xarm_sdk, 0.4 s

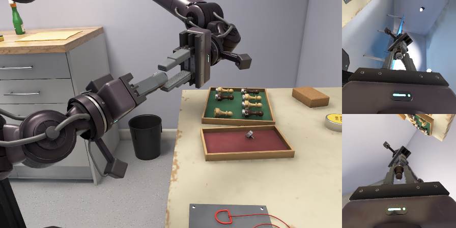R 444 285 193, -9 99 8, -81 -2 -59, 26. L 441 317 197, 13 -98 -13, 11 -12 99, 31. Camera 803 -10 350, -67 61 -43, 69 72 -5
right.set_servo_cartesian([443.9, 284.8, 192.9, -82.2, 53.3, 11.2])
right.set_gripper_position(198)
left.set_servo_cartesian([441.4, 317.3, 197.0, 97.6, 5.3, 8.4])
left.set_gripper_position(239)

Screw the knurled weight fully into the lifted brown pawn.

right.set_servo_cartesian([444.0, 284.7, 193.8, -82.1, -0.1, 3.4])
right.set_gripper_position(0)
left.set_servo_cartesian([441.3, 318.0, 196.7, 104.6, 58.6, 20.4])
